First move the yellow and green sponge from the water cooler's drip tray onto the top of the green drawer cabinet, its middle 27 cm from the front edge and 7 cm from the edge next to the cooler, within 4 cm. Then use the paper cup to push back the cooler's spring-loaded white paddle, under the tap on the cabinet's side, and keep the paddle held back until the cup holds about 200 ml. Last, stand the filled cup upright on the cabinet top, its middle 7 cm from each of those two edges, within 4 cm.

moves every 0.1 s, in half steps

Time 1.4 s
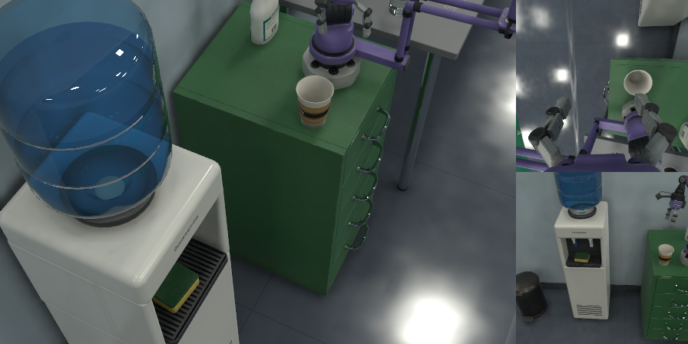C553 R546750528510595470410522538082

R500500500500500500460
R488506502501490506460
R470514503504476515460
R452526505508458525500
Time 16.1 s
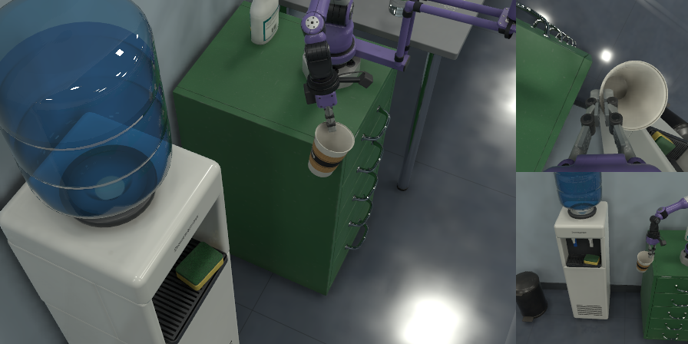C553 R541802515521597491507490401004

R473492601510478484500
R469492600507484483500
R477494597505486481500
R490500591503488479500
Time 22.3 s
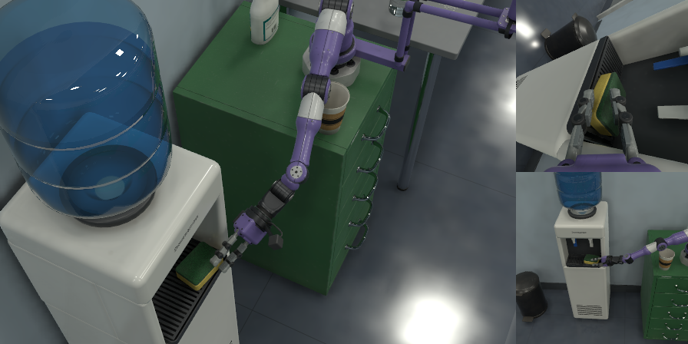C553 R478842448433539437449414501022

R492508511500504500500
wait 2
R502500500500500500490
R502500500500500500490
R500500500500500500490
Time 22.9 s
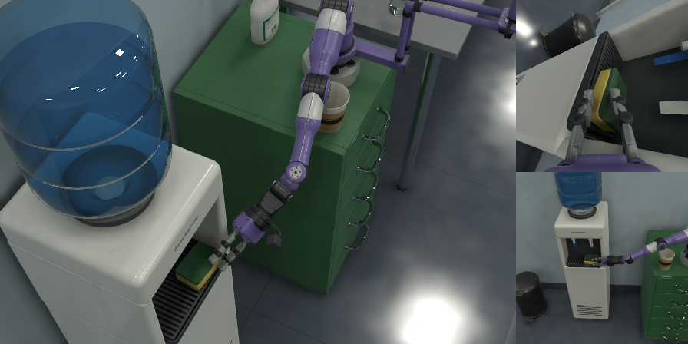C553 R477842448432539438449414502022

hold
hold
R500500500500500500491
hold
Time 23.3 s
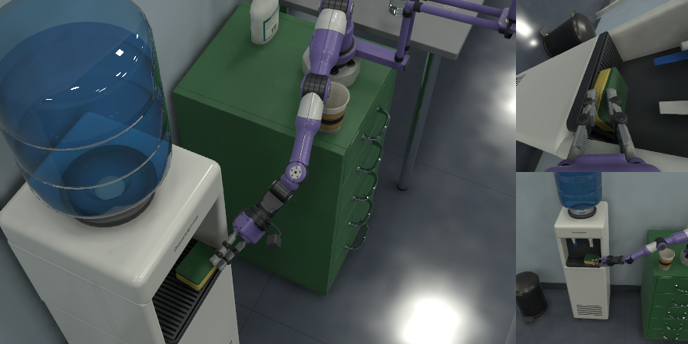C553 R477842448432539438449414502012

hold
hold
R500500500500500500490
R500500500500500500497
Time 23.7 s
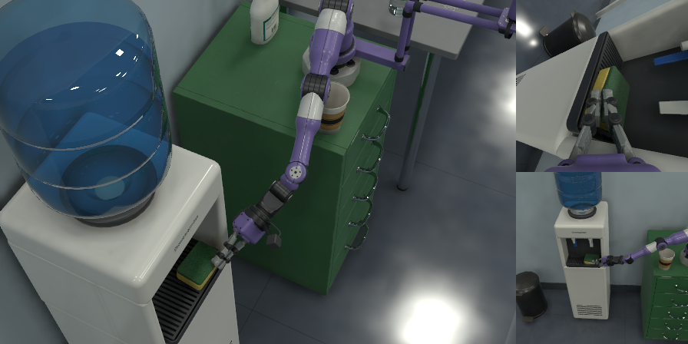C553 R477842448432539438449414502001

hold
hold
hold
hold
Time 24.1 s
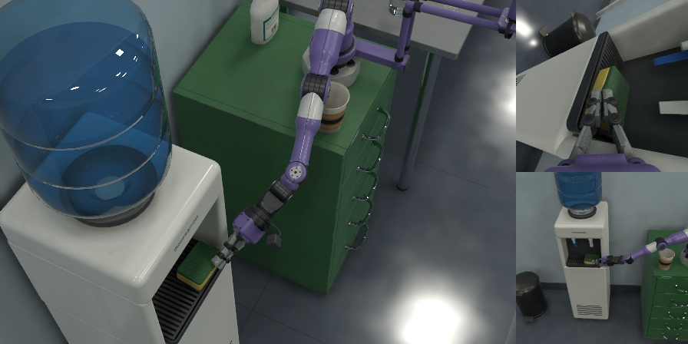C553 R477842448432539438449414502002

hold
hold
R502488498500504500500
R504478497498508500500
R508474497498508502500
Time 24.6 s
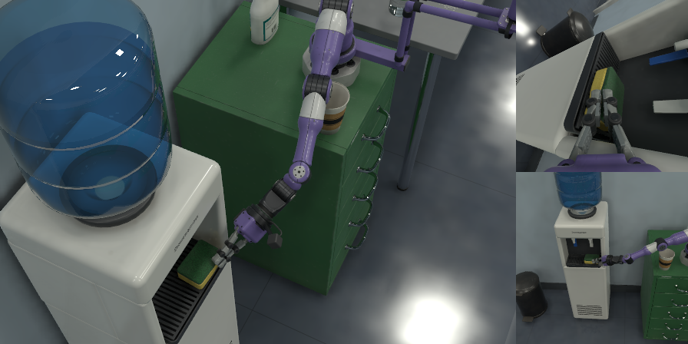C553 R478839448430538440449414504002

R512472496500508502500
R510476496
R505480495
R503488495498500502500
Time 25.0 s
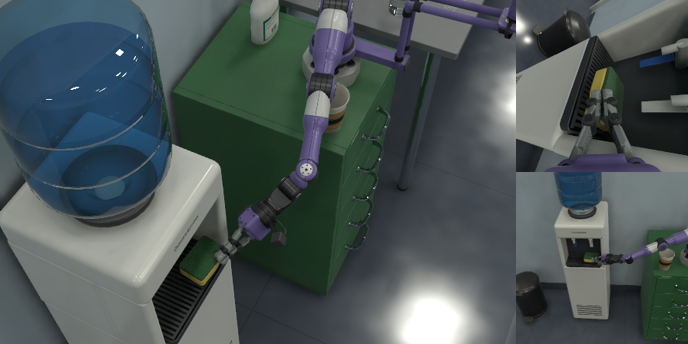C553 R479834447428538442450413505002

hold
R500500500
hold
R504498499
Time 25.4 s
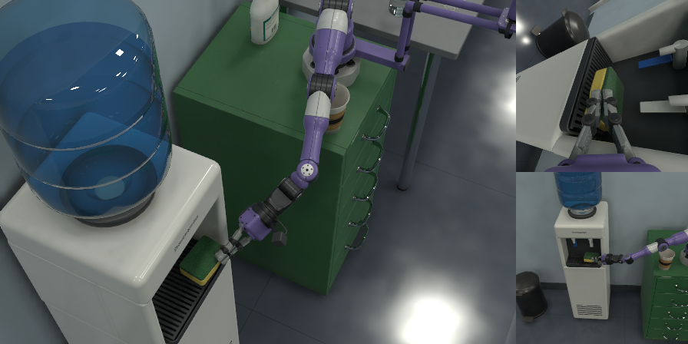C553 R480834447427537442451413506002

R523494490500498500500
R546490483500496500500
R572490485
R592490492502504500500
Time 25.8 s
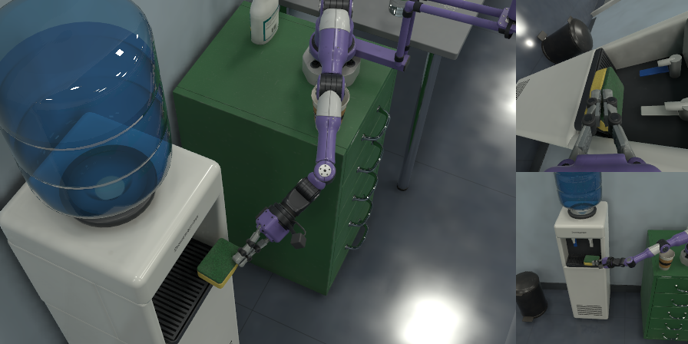C553 R492832444428537441451413505002

R597484509502512500500
R592480532500522500500
R576474557498532500500
R559472580498542500500
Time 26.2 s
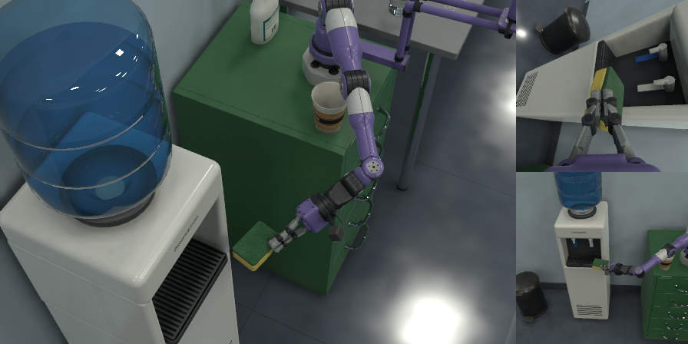C553 R509828450420537452452413512002

R541472595500546500500
R524482603500546498500
R501490595498546490500
R480496580495544483500
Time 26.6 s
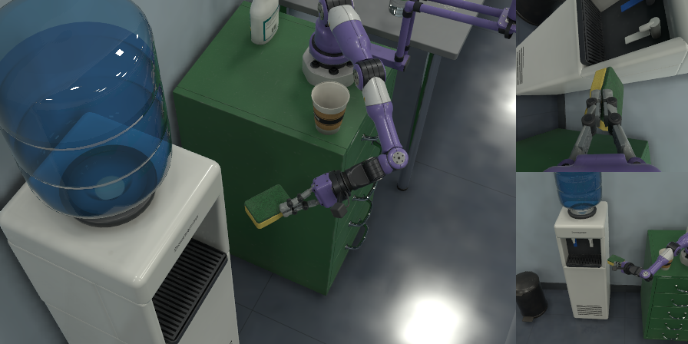C553 R514824472411541483455416531002

R465496574493544479500
R455490576491546481500
R452488578491548483500
R452488584494548485500
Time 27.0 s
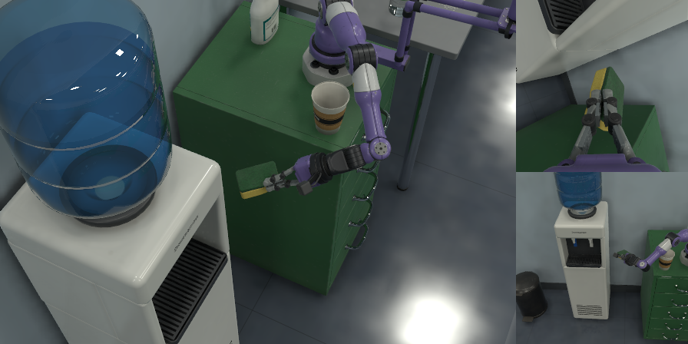C553 R505822488416553509458425551002

R456490592498548486500
R459492600502548488500
R468496604510542488500
R478500605518536487500
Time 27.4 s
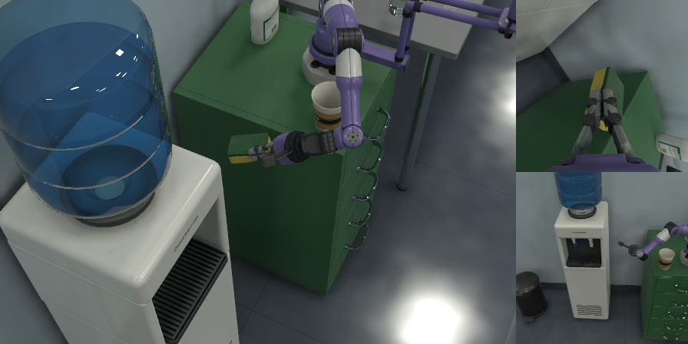C553 R498821510428559537469426559002

R488502603524532486500
R494502602526530486500
R500500603526528486500
R506498600524528486500
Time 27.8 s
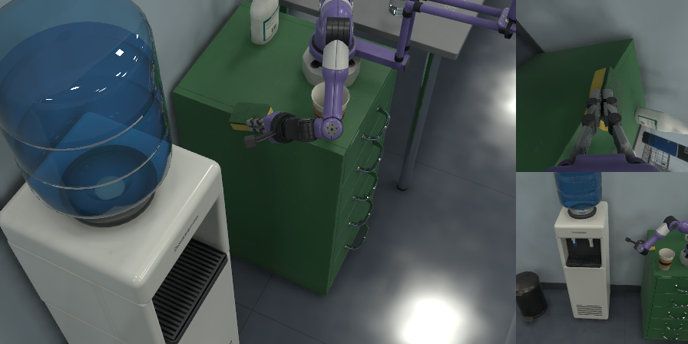C553 R497821532445557561472419551002

R508494592522528486500
R506494578519526489500
R503500558515520494500
R500508540512514496500
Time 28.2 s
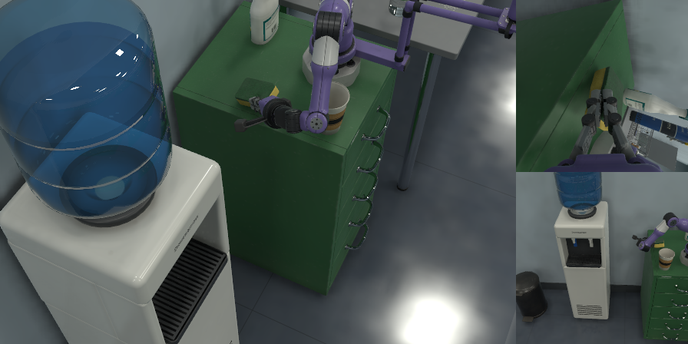C553 R498821546459552575475415546002

R498516527510508498500
R499520518508504501500
R502512510
R501504504
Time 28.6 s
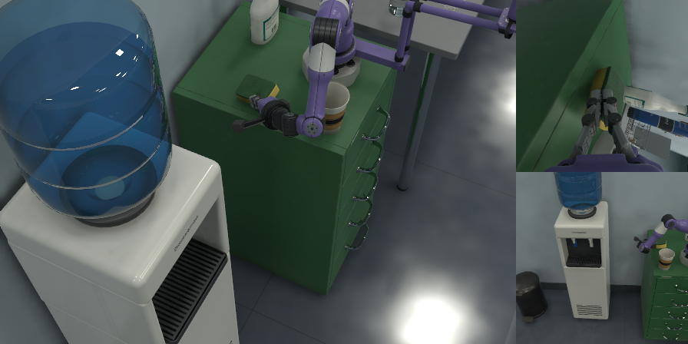C553 R498824550462549579476413542002

hold
hold
R500500500500500500523
hold
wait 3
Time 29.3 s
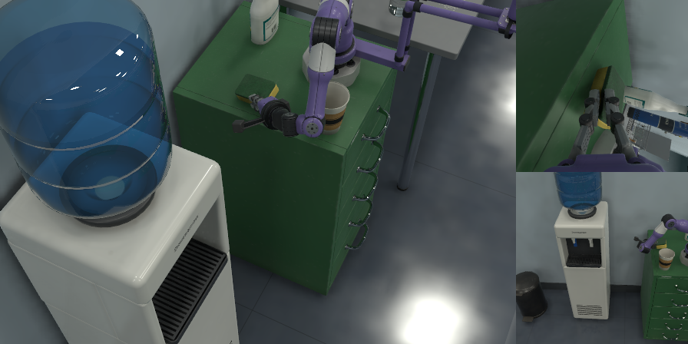C553 R498824550462549578476413542014

hold
hold
hold
R487492484494498499500
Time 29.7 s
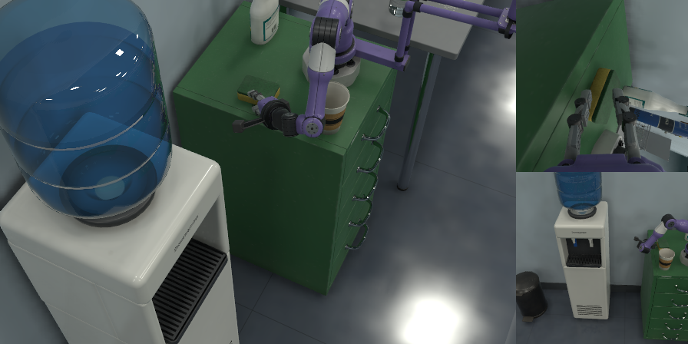C553 R498824550462549578476413542029

R473482468488492498500
R460468462486482498500
R449454459484472499500
R444442452480462499500
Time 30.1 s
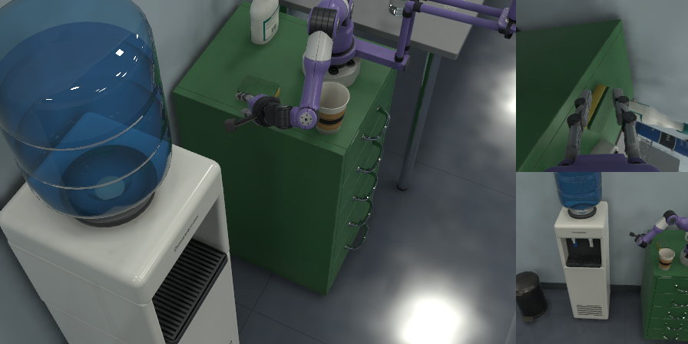C553 R490817542453557567469418548029

R443434446476456502500
R448426441472452504500
R456422440471452507500
R466418438469450509500
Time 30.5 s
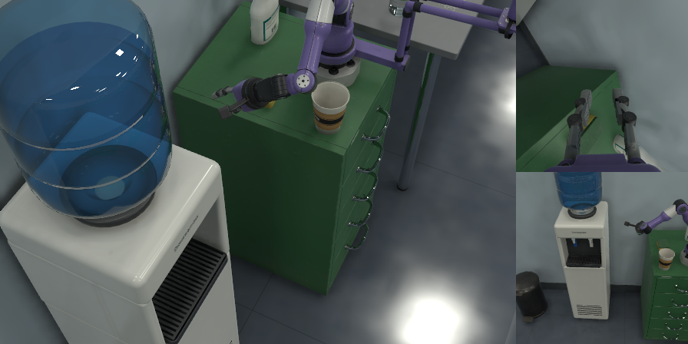C553 R478801530434566535454427550029

R476416439469446509500
R491414441470442505500
R505420444474436502493
R518444461487432496500
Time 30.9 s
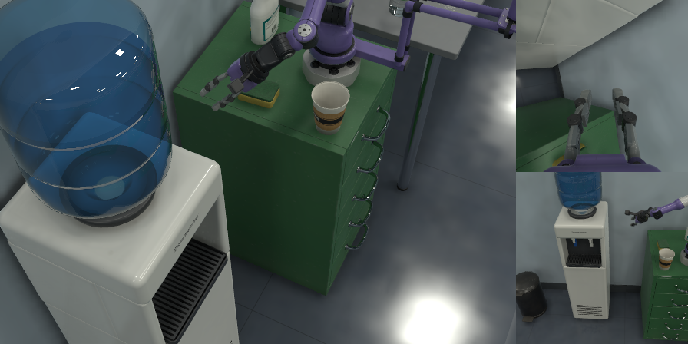C553 R476783517426567489436435541029

R524468482503428491500
R524482500511426494500
R525488514514428498500
R528492522514428502500
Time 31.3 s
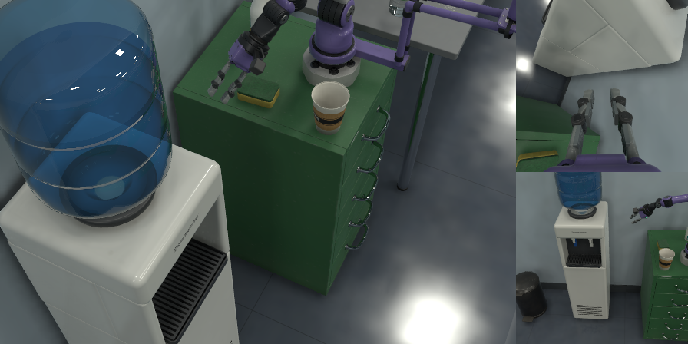C553 R481778516444571458422437498022

R537496527513426504500
R555508526509428503500
R570520523508432497500
R578532518506440485500
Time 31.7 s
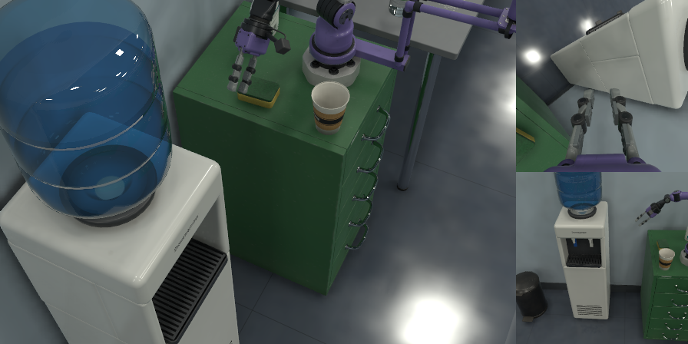C553 R490778521466573441434437459022

R580542518506450477500
R578546522508458470500
R577544526509460468500
R578542532509462466500
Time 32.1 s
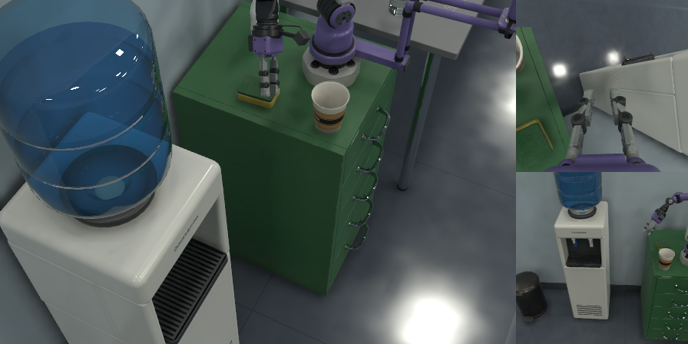C553 R509788526506579438446451432022

R577540539510464462500
R577534543510464460500
R576526547510462458500
R575520553509462456500
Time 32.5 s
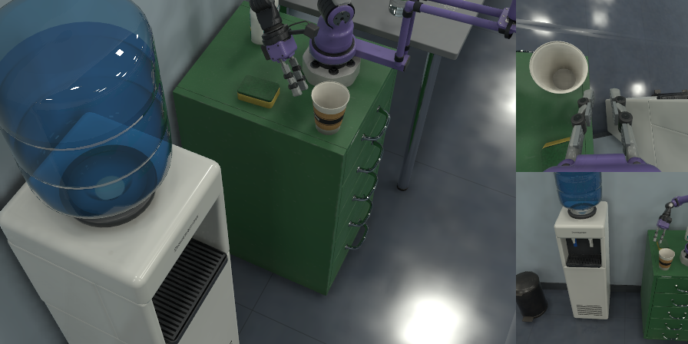C553 R526795535544575450456469416022

R573514555507462454500
R565506553505466457500
R552502549506470463500
R536500537506476471500
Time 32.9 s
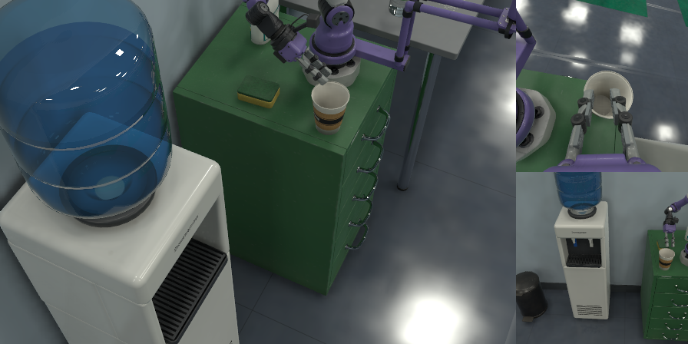C553 R540796546574558467471483406022

R524498525503484479500
R512500512502492490500
hold
hold
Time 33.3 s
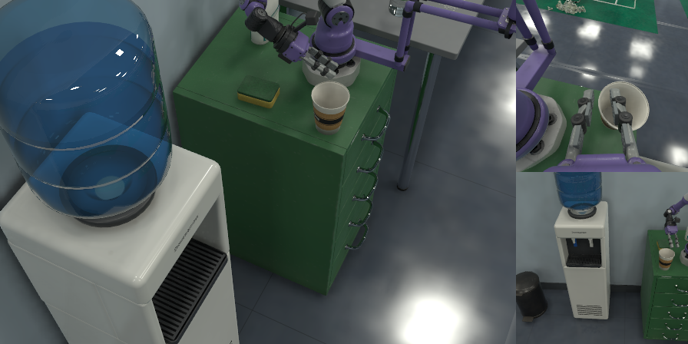C553 R543796549582551473476486404022

hold
R504516499501498496500
R508532499503496493500
R508536499501496496500
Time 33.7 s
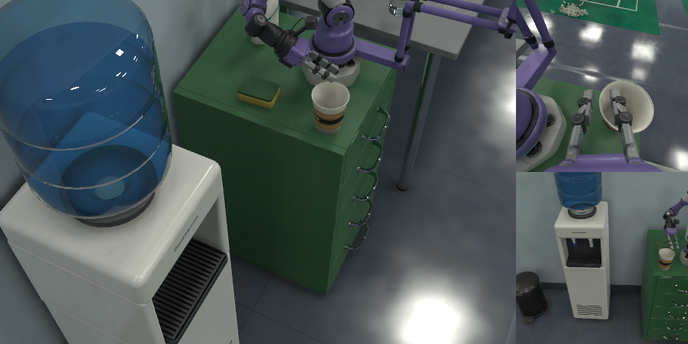C553 R544799549583549475478488403022

R504530499500498498500
R502526500
R502524500
R500514500
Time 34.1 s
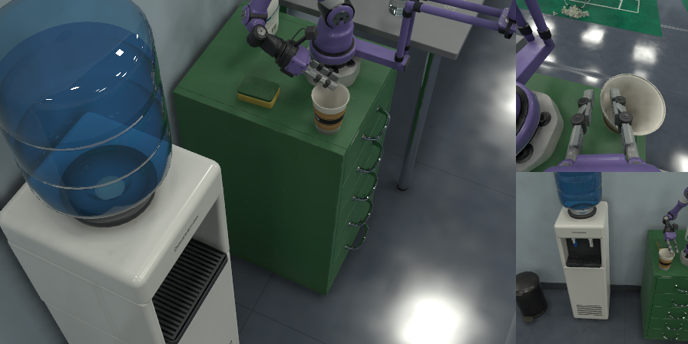C553 R544806549584548475478488403022

R500504500
hold
R500500500500500502478
hold
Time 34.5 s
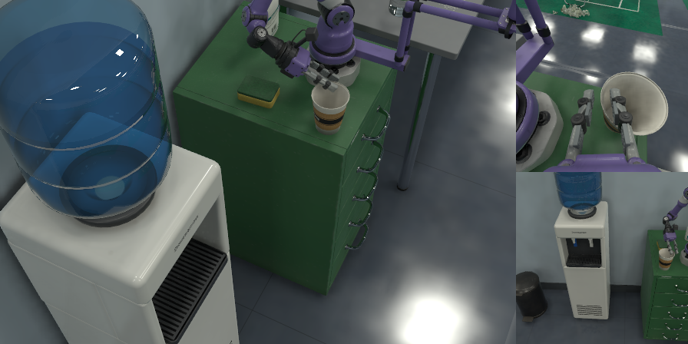C553 R544806549584548475478488403022

hold
hold
hold
hold
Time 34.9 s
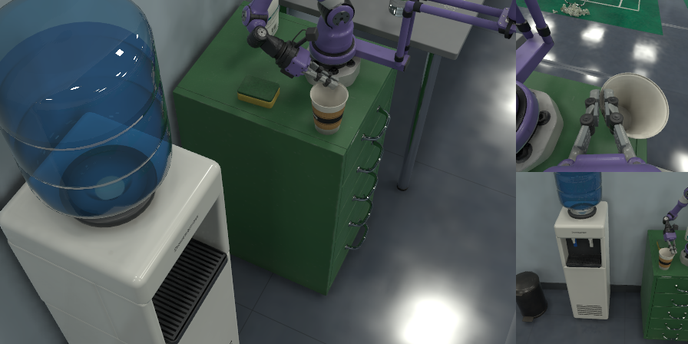C553 R544806549584549475478488403005

hold
hold
R496482490
R493464483502502498500
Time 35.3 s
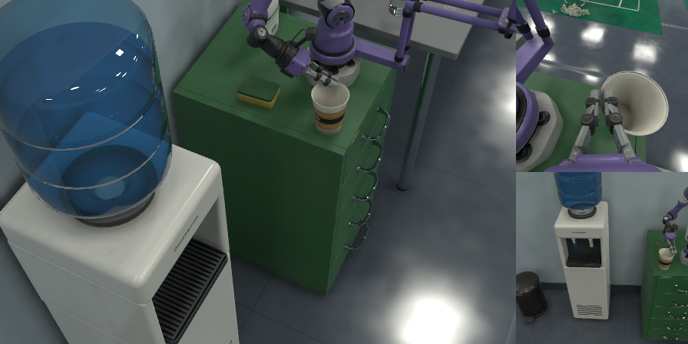C553 R544805548584549475478488403004

R492464477500500498500
R492472477
R494486485
R497496494
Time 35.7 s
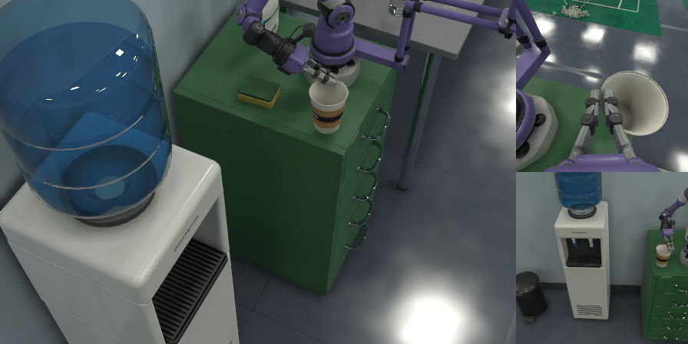C553 R542799544584549476479489403004

hold
hold
R499498482500512502500
R496496460500526502500
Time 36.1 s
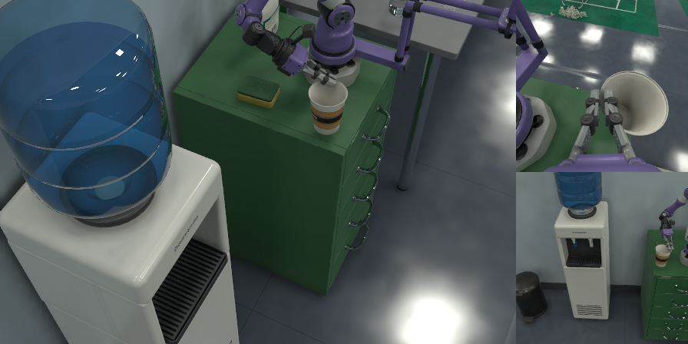C553 R542799542583548473475489404004

R489496441502540502500
R483498428504550499500
R474502421506554499500
R467506418504556499500
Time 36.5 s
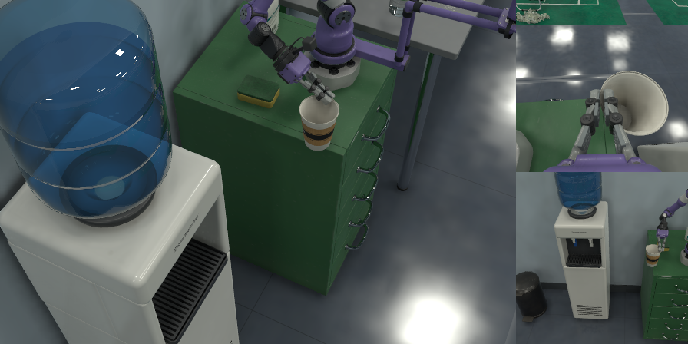C553 R539798527570550449445492417004

R462508413502556500500
R461508407500556500500
R464506400498556500500
R466508398498558502500
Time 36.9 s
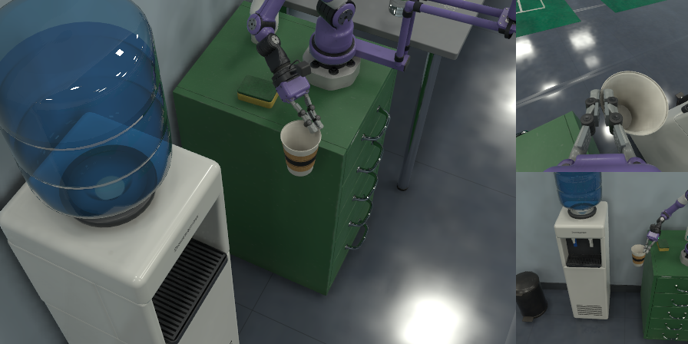C553 R531800506544551426416493446004

R469516406504556499500
R471524416507554495500
R469528420509554491500
R465530418507554491500
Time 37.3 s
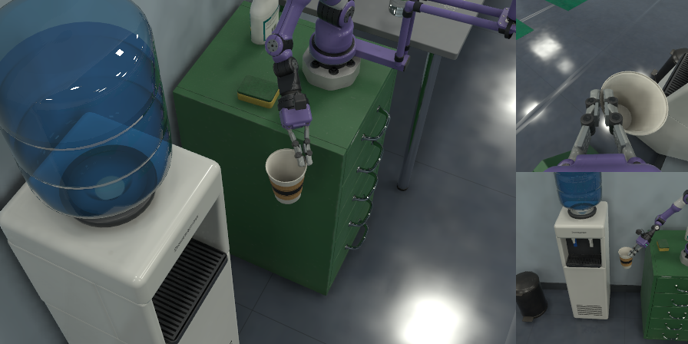C553 R525805489517553417403497478004

R462526411500550498500
R459520405493546507500
R457514404491534522500
R457512404495522533500
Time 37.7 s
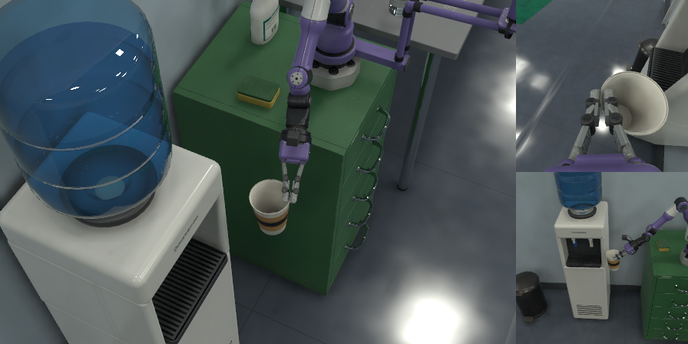C553 R516810469487552416401496512004

R455512404500518536500
R455514406499518533500
R460516415498520527500
R466518426499522520500
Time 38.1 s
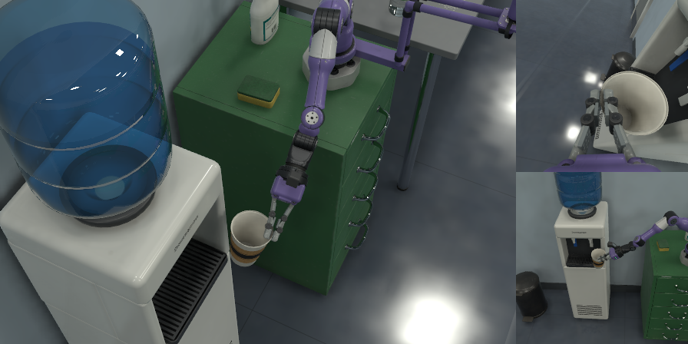C553 R506814448464546419407473526004

R472520440498522514500
R480522465495524509500
R485524480495526505500
R488526486494524503500
